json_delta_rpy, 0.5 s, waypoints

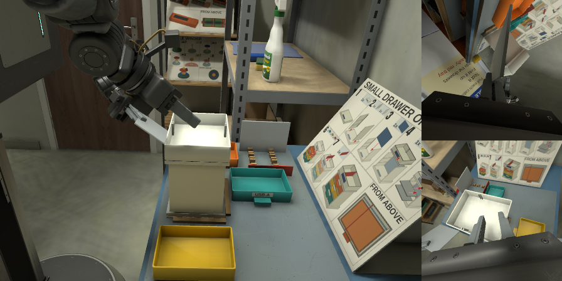R 510 -184 1096, 63 34 -69, 48 -88 0, 29. L 369 45 987, 57 -80 -21, 58 21 78, 3. Base. Camera 534 -731 1332, 3 89 -46, 100 -2 4

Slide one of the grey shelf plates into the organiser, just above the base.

{"right": {"position": {"x": 0.4, "y": -0.8, "z": -0.5}}, "left": {"position": {"x": -35.9, "y": -97.2, "z": -33.6}, "rotation": {"roll": 16.2, "pitch": -22.6, "yaw": -8.2}, "grip": 0.00}, "base": {"forward": -0.1, "left": 0.0, "turn_left": 0.0}}
